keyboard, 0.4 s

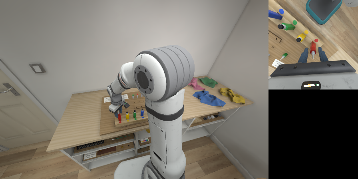R -112 543 406, 0 100 0, -52 0 -86, 36. Base. Camera 679, 0 62 79, 100 0 0

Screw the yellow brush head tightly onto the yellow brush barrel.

> a16 r65 w27 q13
